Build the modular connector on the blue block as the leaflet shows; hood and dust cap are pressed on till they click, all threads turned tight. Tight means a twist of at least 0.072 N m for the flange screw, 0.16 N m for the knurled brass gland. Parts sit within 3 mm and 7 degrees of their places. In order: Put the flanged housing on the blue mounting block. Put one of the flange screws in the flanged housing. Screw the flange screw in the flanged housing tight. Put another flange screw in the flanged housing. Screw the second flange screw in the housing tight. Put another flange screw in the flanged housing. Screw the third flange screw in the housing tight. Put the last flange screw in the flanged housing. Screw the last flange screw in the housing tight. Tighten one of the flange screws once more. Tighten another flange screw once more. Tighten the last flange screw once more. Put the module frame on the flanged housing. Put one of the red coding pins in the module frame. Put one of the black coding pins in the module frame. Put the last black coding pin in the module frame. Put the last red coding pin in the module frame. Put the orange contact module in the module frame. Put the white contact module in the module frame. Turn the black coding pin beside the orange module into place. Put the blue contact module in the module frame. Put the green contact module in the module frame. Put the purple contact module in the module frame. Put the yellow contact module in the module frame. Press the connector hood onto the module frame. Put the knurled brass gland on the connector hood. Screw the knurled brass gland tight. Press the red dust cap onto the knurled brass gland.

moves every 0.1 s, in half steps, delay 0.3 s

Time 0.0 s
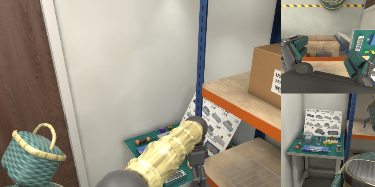C525 R543688443500600500485500599112e486603341

hold
B500500503
B500500509
B500500519
B500500529
R498500504 B500500538
B500500546
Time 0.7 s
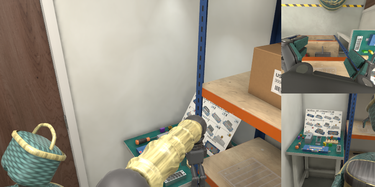C525 R542687447500600500482500598112e487603343

B500500553
R499500502 B500500560
B500500566
B500500572
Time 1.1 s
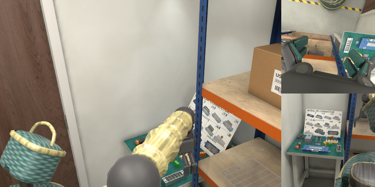C525 R533687467500600500469500595112e493603357

R499500502 B500500576
B500500578
B500500580
B500500580
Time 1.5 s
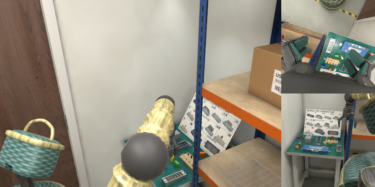C525 R517688492500600500452500588112e497603373

B500500580
B500500578
B500500575
B500500570
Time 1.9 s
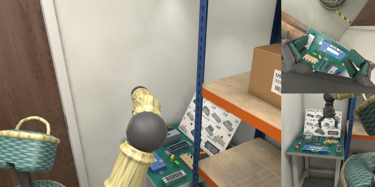C525 R485688523500600500430500571112e498603406

B500500566
B500500559
B500500553
B500500545
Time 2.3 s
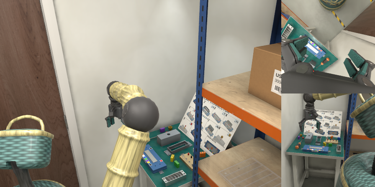C525 R455688540500600500416500554112e493603429

B500500537
R501500498 B500500528
R503500499 B500500518
R503498499 B500500509
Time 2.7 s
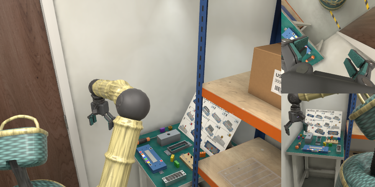C525 R434688547500600500409500542112e487603443

R503498499
hold
hold
hold
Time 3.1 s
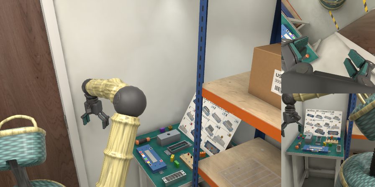C525 R428687548500600500408500539112e486603446

R500500500
R503500499 B500500501
R505500498 B500500503
R505500498500502500500 B500500505
R507500499 B500500507
R510498498500502500500 B500500509
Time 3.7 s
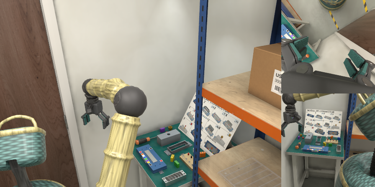C525 R429687548500600500408500539112e486603446

R512500497500502500500 B500500510
R517500496500504500500 B500500511
R521500496500504500500 B500500513
R522498494500504500500 B500500515
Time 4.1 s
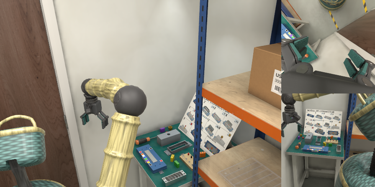C525 R427687549500600500407499538112e486603447

R525498493500504500500 B500500516
R529498493500506500500 B500500517
R534500492501506498500e521500487 B500500518
R535500493501506498500 B500500520
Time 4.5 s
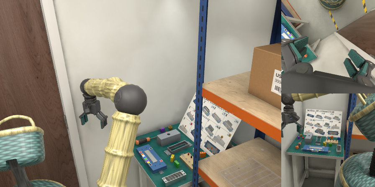C525 R425687549499600500407499537112e486602449

R536500491500508500500 B500500521
R539498490500508500500 B500500521
R543500490500508500500 B500500522
R546500489498508499500 B500500523
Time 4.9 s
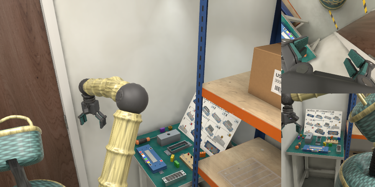C525 R424687549500600501407500536112e487602451

R546500489498508499500e528502479 B500500524
R548498490500510500500e531502478 B500500524
R550500489500510500500e530500476 B500500524
R550500489500508500500e528498475 B500500524
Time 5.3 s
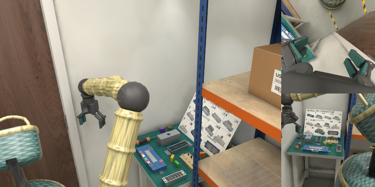C525 R423687550500600500406500535112e488602452

R550500489501510498500e530500476 B500500524
R550498489501510498500 B500500524
R550500489500510500500 B500500524
R550498489500510500500 B500500524
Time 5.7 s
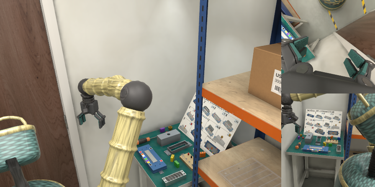C525 R423687550500600501406499535112e491602455

R550498489498508499500 B500500523
R549500488498508499500 B500500522
R549500488500510500500e532504476 B500500521
R548498490501510498500e532504476 B500500520
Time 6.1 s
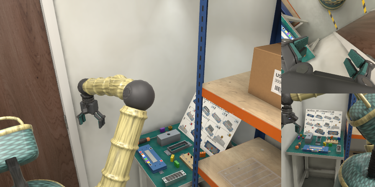C525 R423687550499600501407499535112e493602456

R546498489501508498500 B500500519
R541500489500508500500 B500500518
R539500490500508500500 B500500518
R538500492498506499500 B500500516
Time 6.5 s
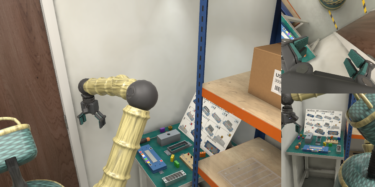C525 R424687549500600501407500536112e496603457

R535500493498506499500 B500500514
R534498491500506500500e525504482 B500500513
R532498492501506498500e524506484 B500500512
R528500495501506498500e517504485 B500500510
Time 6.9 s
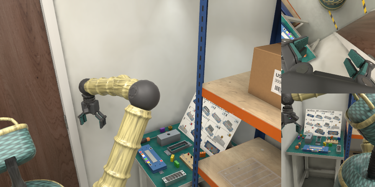C525 R424688549499600500407499536112e498603458

R524500495500504500500 B500500508
R520498493500504500500 B500500506
R518500494 B500500504
R512500497500502500500
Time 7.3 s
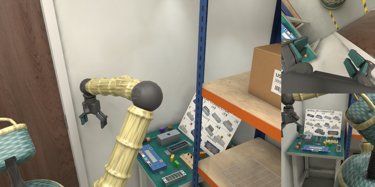C525 R426687549500600500407499537112e501604458

R510500498500502500500 B500500501
R507500499
R504500500500502500500
R503498499
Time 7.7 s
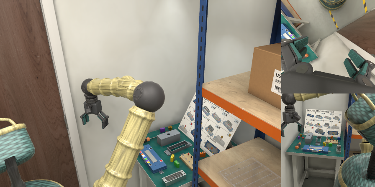C525 R428687549500600501408499538112e502605457

hold
hold
hold
hold
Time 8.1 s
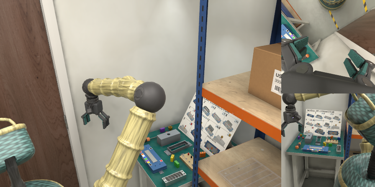C525 R429687548499600501408499539112e503605457

R500492500e500492500
R500478500e500480500
R498466499e500466500
R498456499e500460500
R498446499e499456497
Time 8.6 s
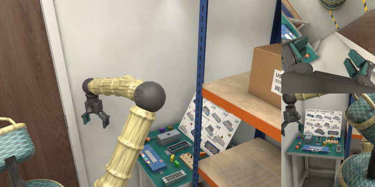C525 R429685548500600500408499539112e503603456

R500452500e499458497
R500458500e498458499
R498462499e500460500
R498460499e500460500
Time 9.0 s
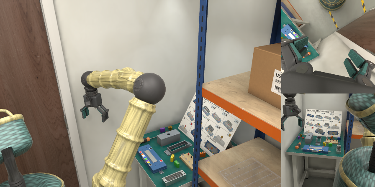C525 R429676548499600501408499539112e503596456

R501460498e500460500
R500460500e500458500
R498460499e500458500
R498458499e500458500
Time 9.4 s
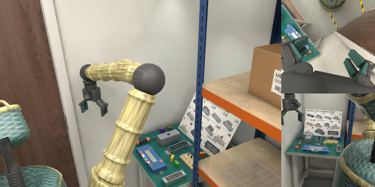C525 R429666548500600501408499539112e503584456

R500458500e500460500
R500460500e500460500
R500466500e501460503
R498474499e502462505
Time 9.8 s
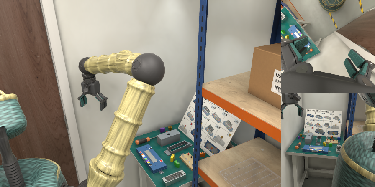C525 R429658548500600501408499539112e503578456

R498486499
hold
hold
hold
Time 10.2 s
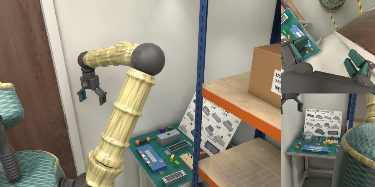C525 R429651548500600501408499539112e503568457

hold
hold
R500502500
R503508503497500501500
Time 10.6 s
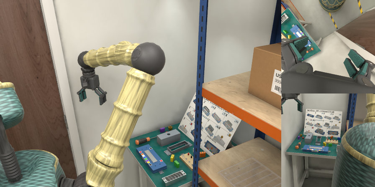C525 R429651548500600501408499539112e503568456

R508518506495502502500e494500508
R514532508492502503500e490496509
R519546510490502504500e489498515
R525556513486504507500e489502521
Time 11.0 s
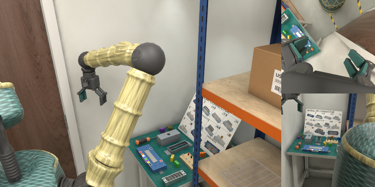C525 R429652549499600499408499539112e503569457

R532566516485506509500e485504524
R541574515485508509500e483502525
R548582514485510509500e479502530
R555586514486512512500e478504532
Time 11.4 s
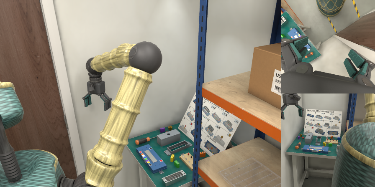C525 R434663551494599490409499542112e501569461

R564590514486514512500e477506534
R575592512490516509500e474506537
R585590510492520508500e474506537
R593588507495522507500e471506538
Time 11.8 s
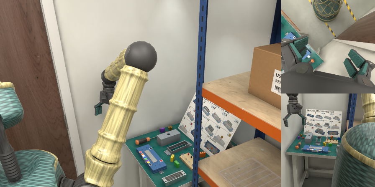C525 R448685555483596479414496550112e496570469

R601584503498522504500e471508538
R611580499500522500500e469508537
R617572495503522497500e467510536
R623562491506522492500e466510535
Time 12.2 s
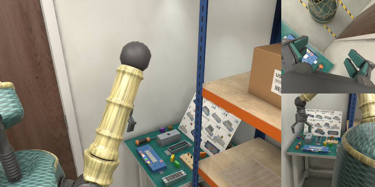C525 R468705557474594478423494564112e490572478

R627550486507522488500e466508534
R629542483508520486500e468510534
R628532480509518484500e467510532
R623522476508516482500e468510530
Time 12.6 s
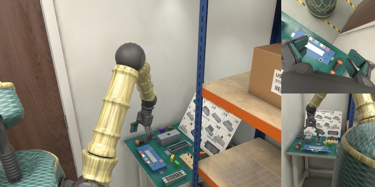C525 R495719555474595485435494576112e485575486

R616512473509514480500e469508526
R605504473509512480500e472508525
R594498472506512481500e473508523
R582494476505510483500e476508520
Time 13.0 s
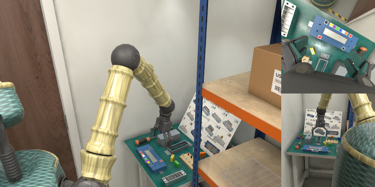C525 R522725550484599494444496583112e480578492

R567492480504506484500e480508516
R551490482503504488500e484506513
R535492489501504492500
R518494494500502494500
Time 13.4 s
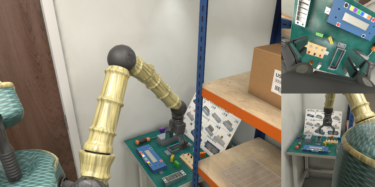C525 R540724545494600499450498587112e477579495

R505498498
hold
hold
hold
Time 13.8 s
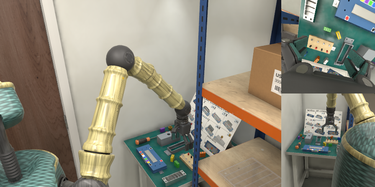C525 R547723543500600500452500588112e475580497

hold
R496498498
hold
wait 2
R499500519500500500460
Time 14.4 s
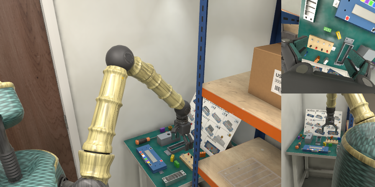C525 R546723543500600500452500588112e475580497

R498502540500500500460
R499504565500500500460
R498506582500500500469
R497510594e486548553
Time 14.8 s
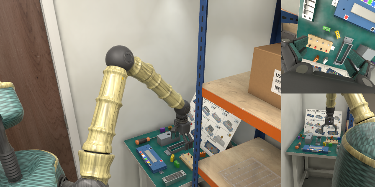C525 R546723546500600500452500588108e474580497

R497516601e489554556
R497534575e503550545
R499548539e513538531
R502544512e514526519
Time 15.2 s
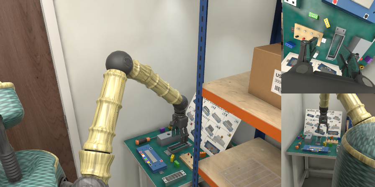C525 R546725567500600499452500588070e472591510

R499530502e511514509
R496516498e507508503
R498506499e504502502
Re502500501
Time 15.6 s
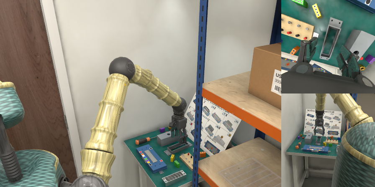C525 R546735572500600500452500588070e474598515

hold
hold
hold
hold
R498504504
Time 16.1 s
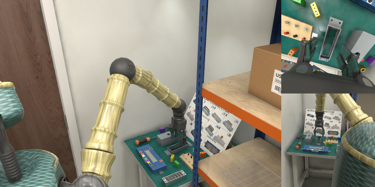C525 R546736572500600500452500588070e475598515

R498510506
R498516506498500499500
R499518502
R500528500
R499536497
R498540499
